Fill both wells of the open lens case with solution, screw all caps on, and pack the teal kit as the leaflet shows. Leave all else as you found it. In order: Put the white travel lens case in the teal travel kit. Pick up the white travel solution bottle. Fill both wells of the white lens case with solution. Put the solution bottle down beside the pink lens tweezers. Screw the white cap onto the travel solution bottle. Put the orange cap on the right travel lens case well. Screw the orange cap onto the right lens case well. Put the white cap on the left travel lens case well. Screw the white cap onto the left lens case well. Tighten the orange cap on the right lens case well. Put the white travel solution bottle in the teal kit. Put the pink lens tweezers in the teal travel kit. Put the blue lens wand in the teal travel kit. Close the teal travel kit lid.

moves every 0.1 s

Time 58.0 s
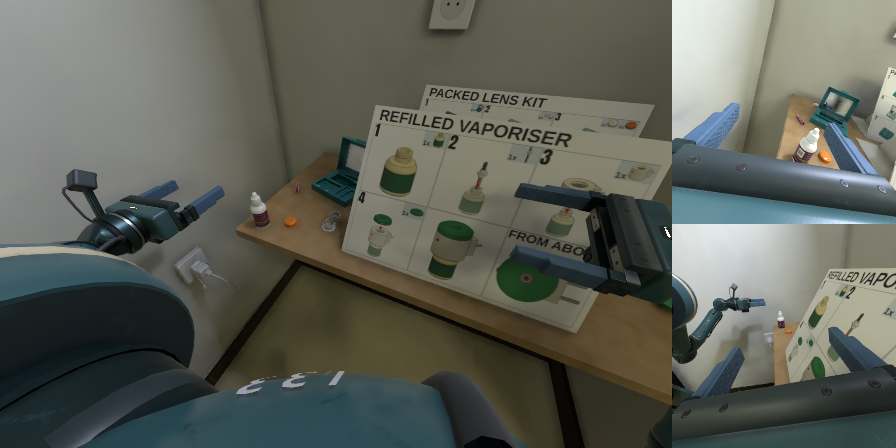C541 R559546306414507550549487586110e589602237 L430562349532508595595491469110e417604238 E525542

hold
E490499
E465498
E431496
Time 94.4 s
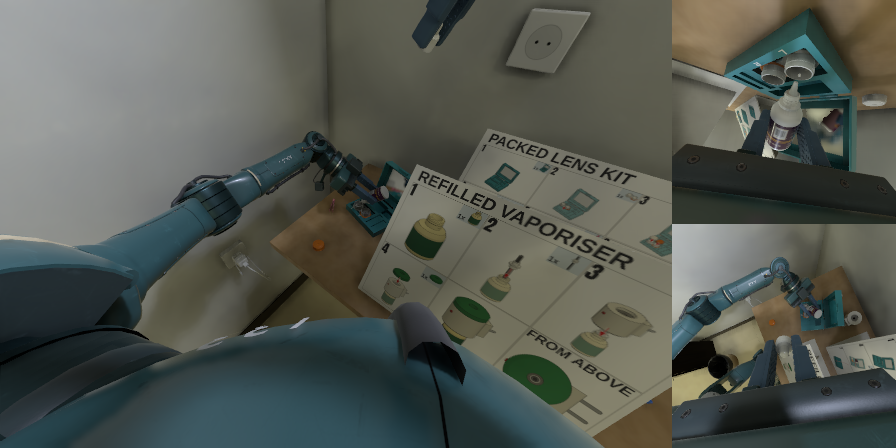C548 R528514336467589533577505563020e592513284 L529608371579556475530500595035e445570322 E517549

hold
L500500500500500500492
hold
hold
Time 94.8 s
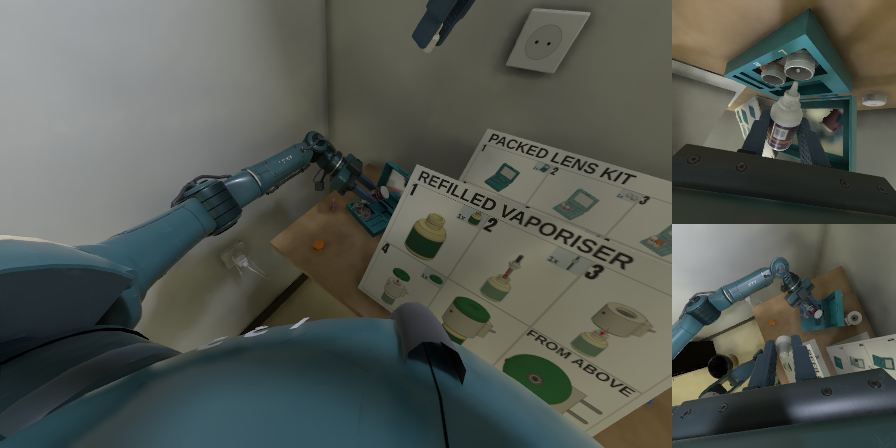C548 R528514336467589533577505563020e592513284 L529608371579556475530500595035e445570322 E517549

hold
hold
L500499500500500500490
hold
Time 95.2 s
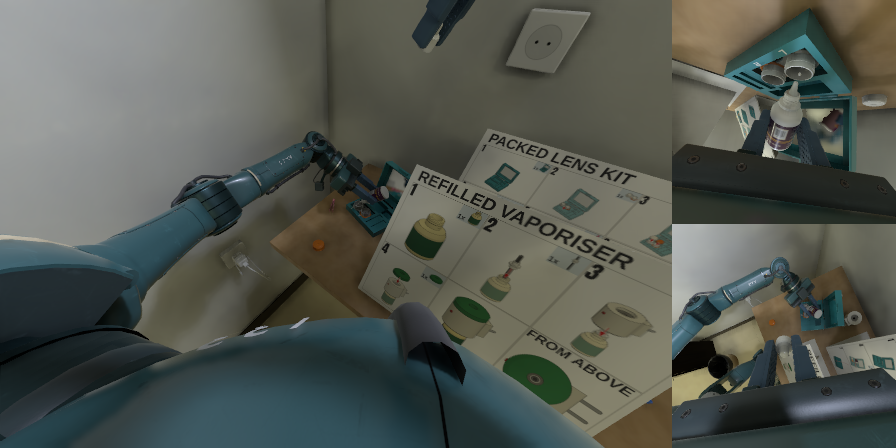C548 R528514336467589533577505563020e592513284 L529608371579556475530500595035e445570322 E517549

hold
hold
hold
hold
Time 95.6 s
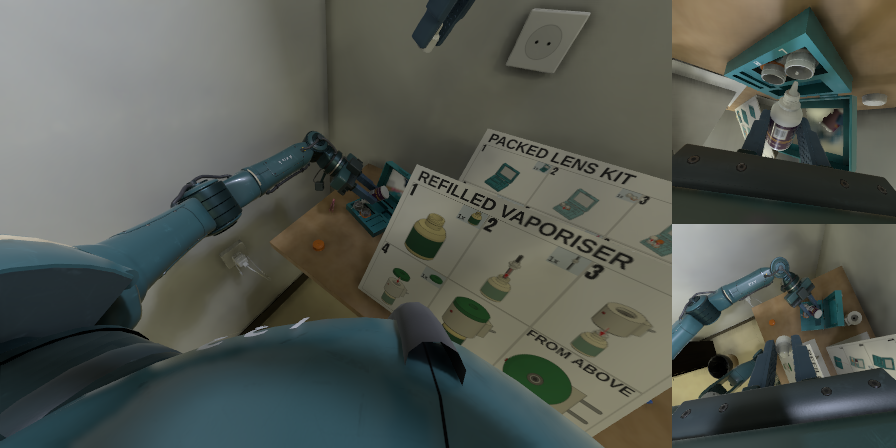C548 R528514336467589533577505563020e592513284 L529608371579556475530500595035e445570322 E517549

hold
hold
hold
L500500500500500500508
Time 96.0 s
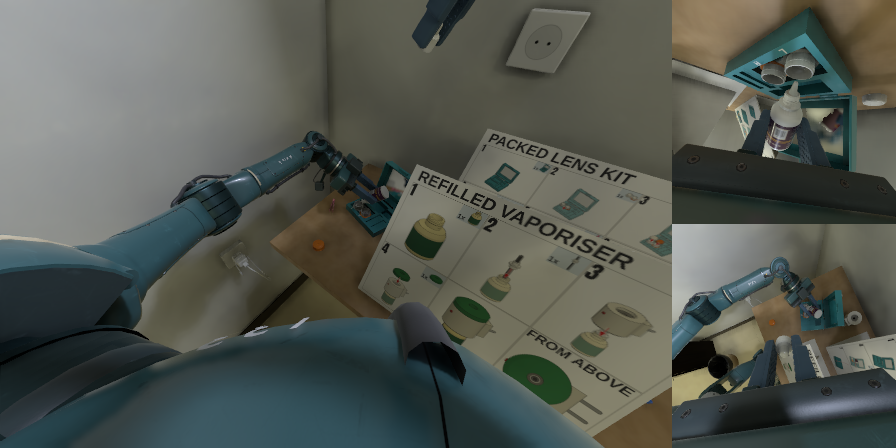C548 R528514336467589533577505563020e592513284 L529608371579556475530500595035e445569322 E517549

hold
hold
L500500500
hold
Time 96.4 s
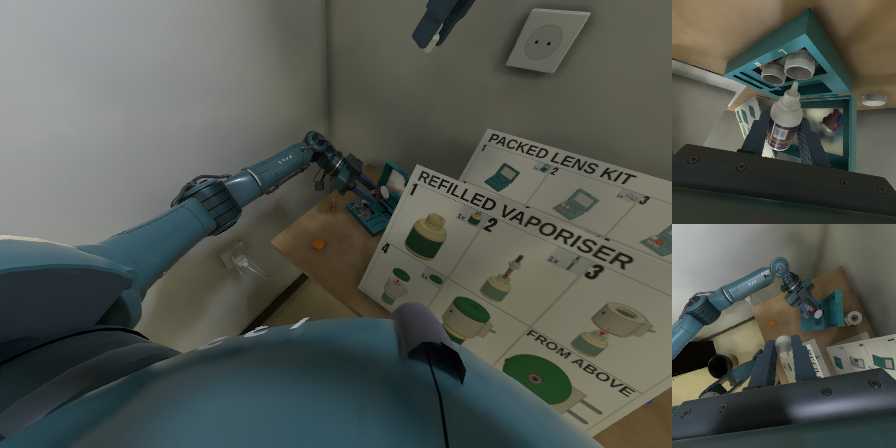C548 R528514336467589533577505563020e592513284 L529608371579556475530500595035e445569322 E517549

hold
hold
hold
hold
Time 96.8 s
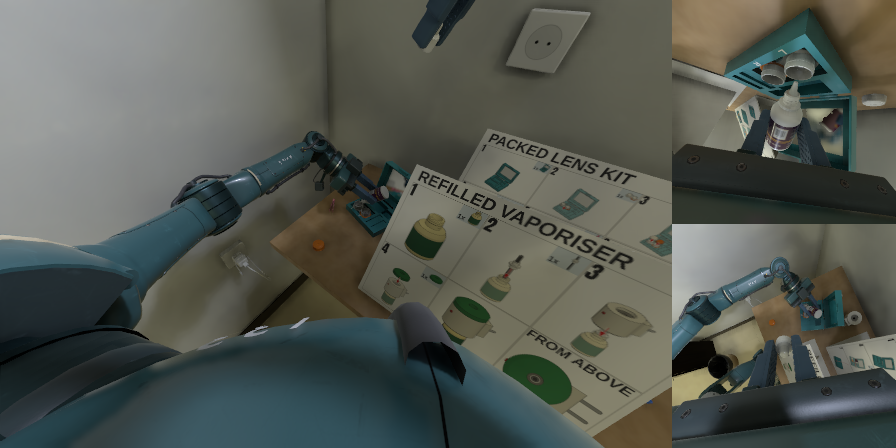C548 R528514336467589533577505563020e592513284 L529608371579556475530500595035e445570322 E517549

hold
hold
hold
hold
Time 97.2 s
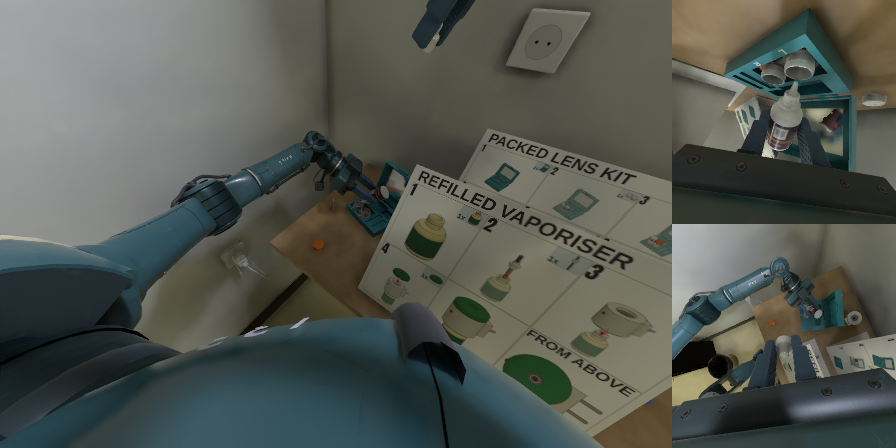C548 R528514336467589533577505563020e592513284 L529608371579556475530500595035e445570322 E517549

hold
hold
hold
hold
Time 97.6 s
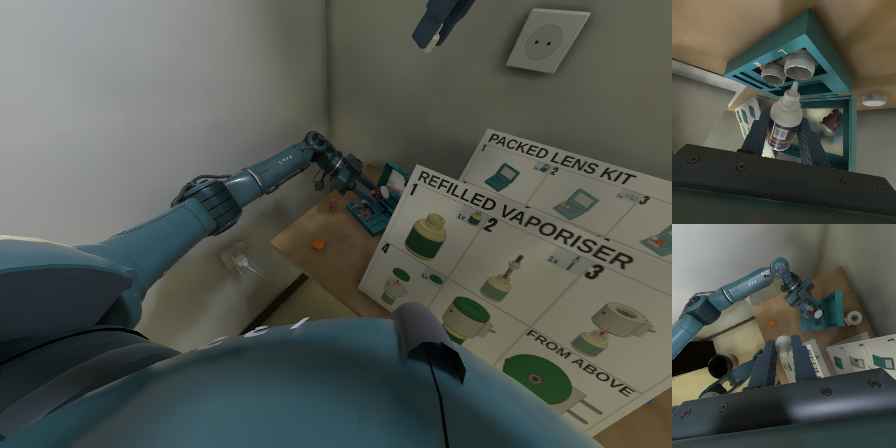C548 R528514336467589533577505563020e592513284 L529608371579556475530500595035e445570322 E517549

hold
hold
hold
hold
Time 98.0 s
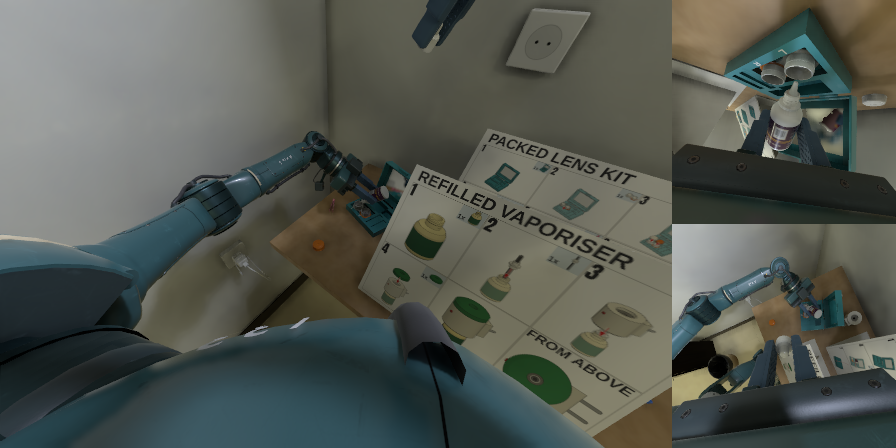C548 R528514336467589533577505563020e592513284 L529608371579556475530500595035e445570322 E517549

hold
hold
hold
hold
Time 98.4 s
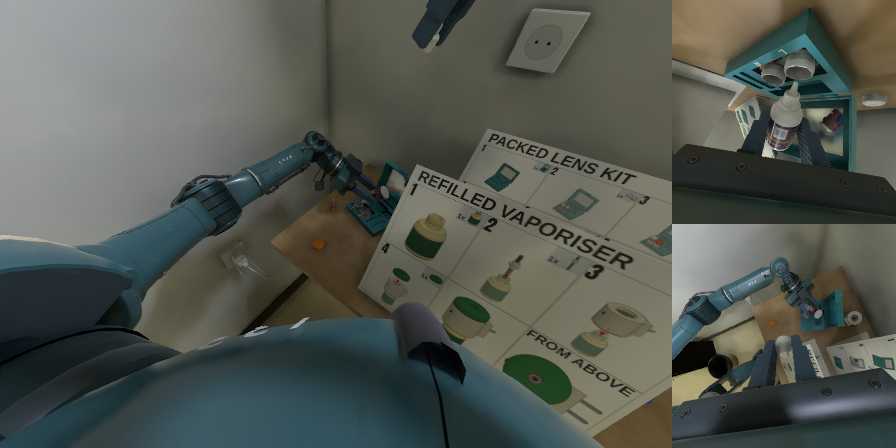C548 R528514336467589533577505563020e592513284 L529608371579556475530500595035e445570322 E517549

hold
hold
hold
hold
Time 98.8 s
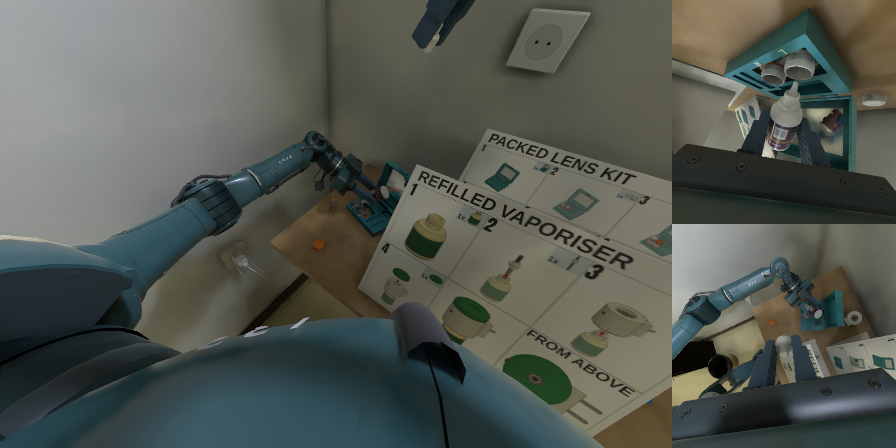C548 R528514336467589533577505563020e592513284 L529608371579556475530500595035e445570322 E517549

hold
hold
hold
hold
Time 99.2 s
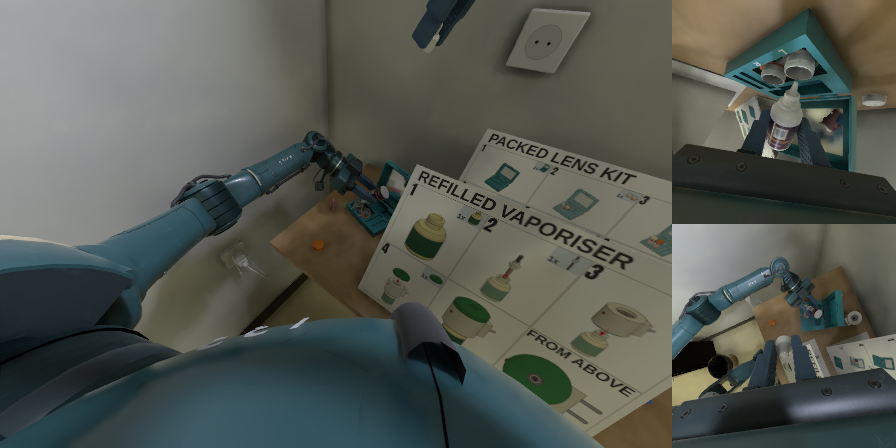C548 R528514336467589533577505563020e592513284 L529608371579556475530500595035e445570322 E517549

hold
hold
hold
hold
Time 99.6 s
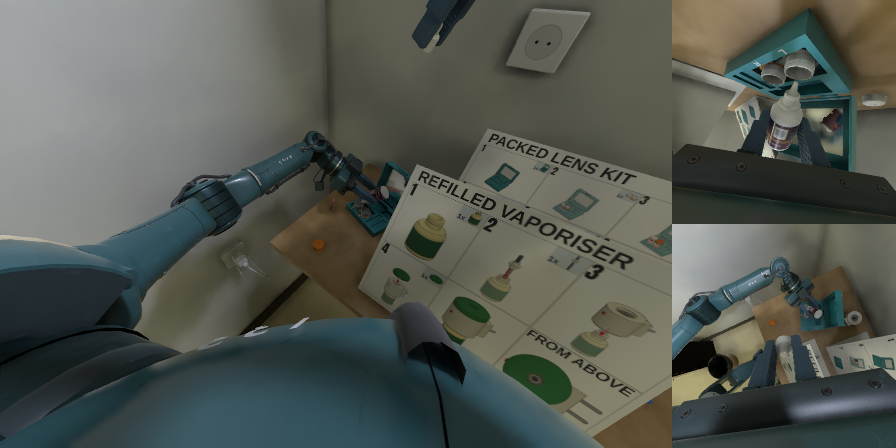C548 R528514336467589533577505563020e592513284 L529608371579556475530500595035e445570322 E517549

hold
hold
hold
hold
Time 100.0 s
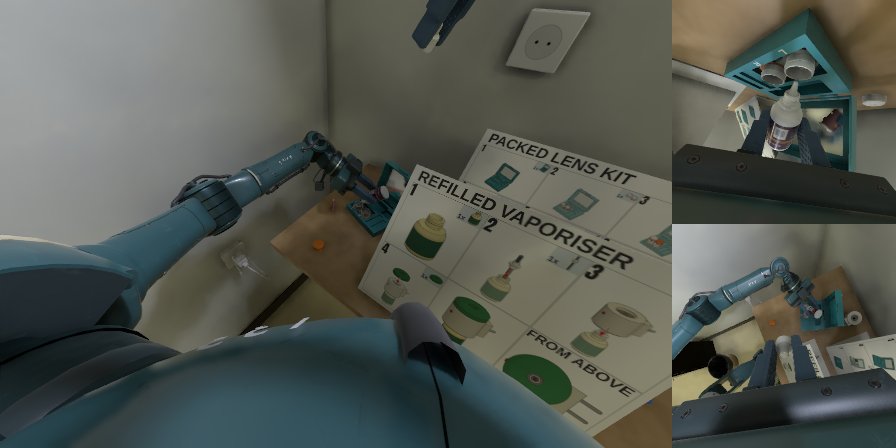C548 R528514336467589533577505563020e592513284 L529608371579556475530500595035e445570322 E517549

hold
hold
hold
hold
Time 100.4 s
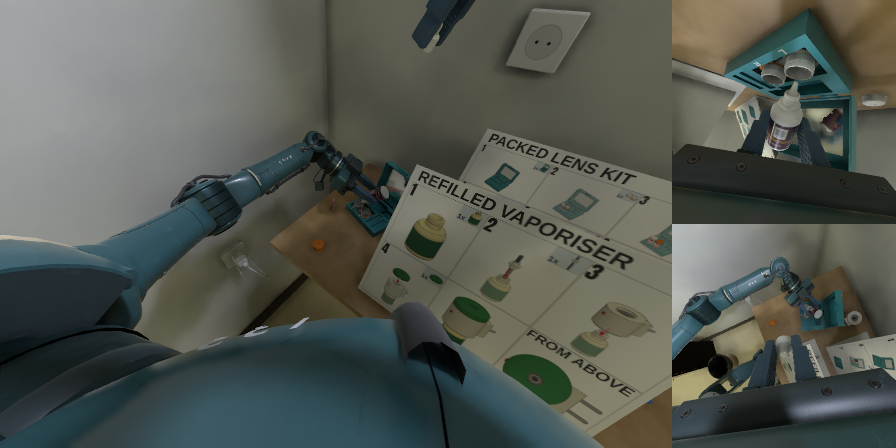C548 R528514336467589533577505563020e592513284 L529608371579556475530500595035e445570322 E517549

hold
hold
hold
hold
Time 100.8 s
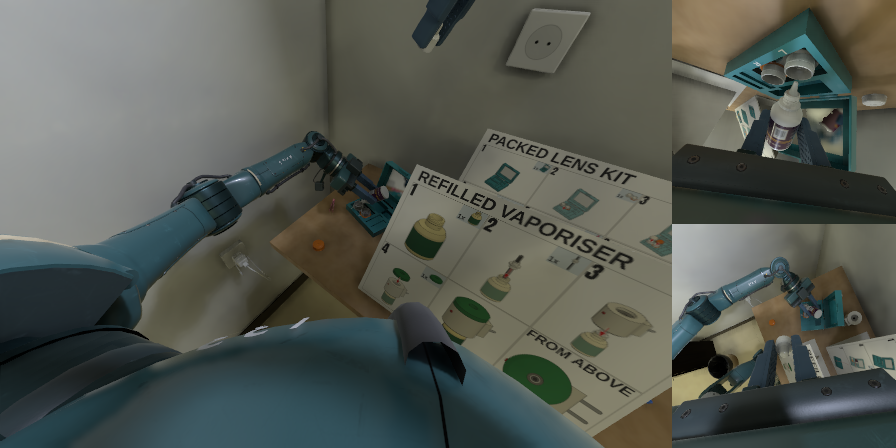C548 R528514336467589533577505563020e592513284 L529608371579556475530500595035e445570322 E517549

hold
hold
hold
hold
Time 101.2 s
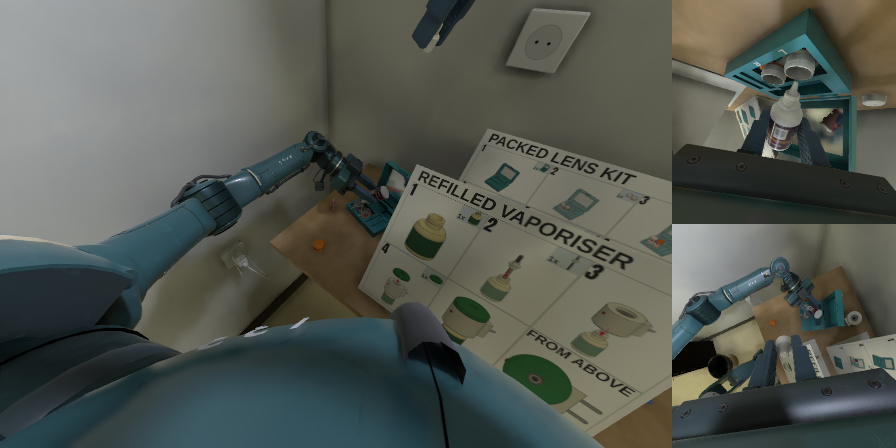C548 R528514336467589533577505563020e592513284 L529608371579556475530500595035e445570322 E517549

hold
hold
hold
hold
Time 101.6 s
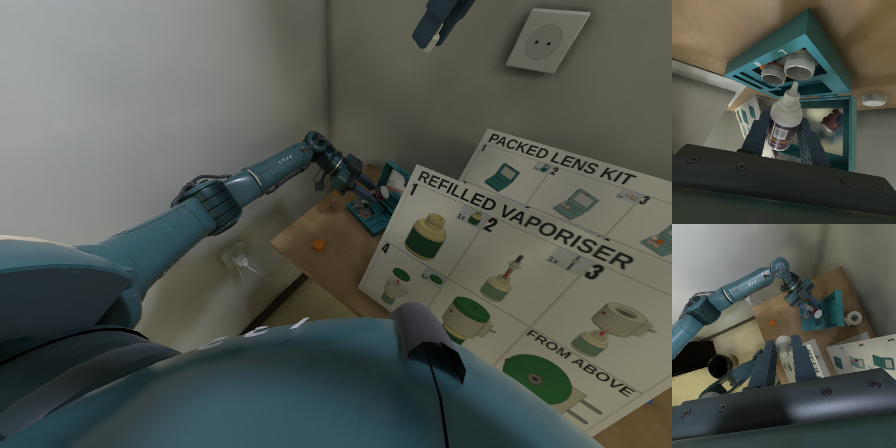C548 R528514336467589533577505563020e592513284 L529608371579556475530500595035e445570322 E517549

hold
hold
hold
hold
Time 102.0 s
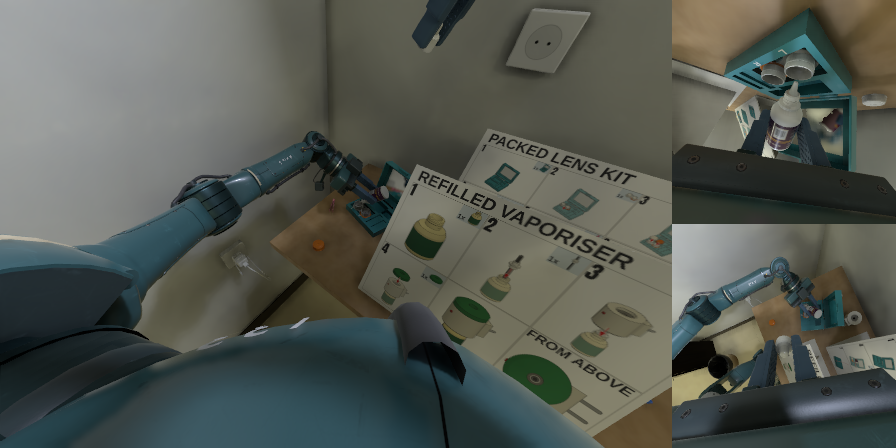C548 R528514336467589533577505563020e592513284 L529608371579556475530500595035e445570322 E517549

hold
hold
hold
hold
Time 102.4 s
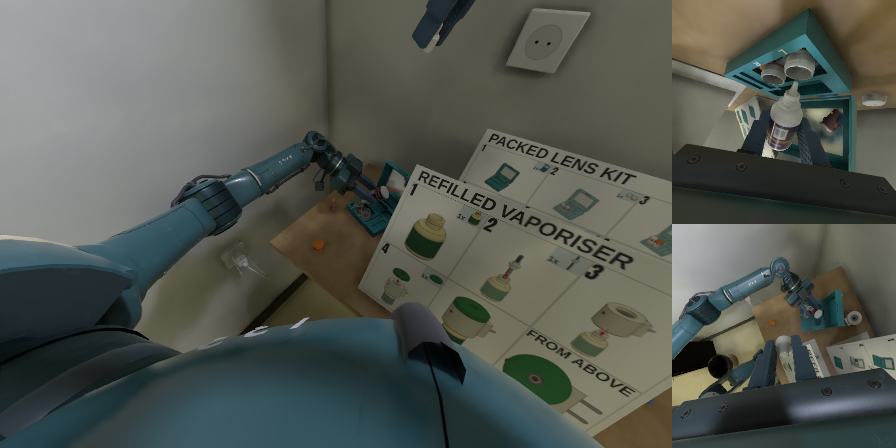C548 R528514336467589533577505563020e592513284 L529608371579556475530500595035e445570322 E517549

hold
hold
hold
hold
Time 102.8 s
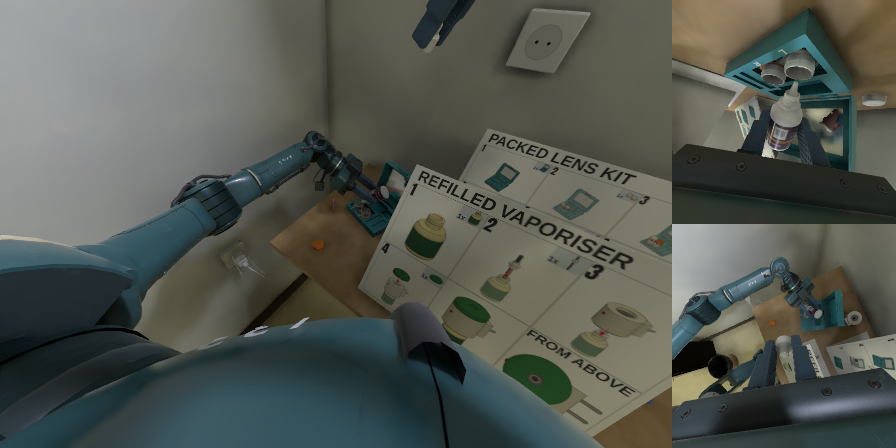C548 R528514336467589533577505563020e592513284 L529608371579556475530500595035e445570322 E517549

hold
hold
hold
hold
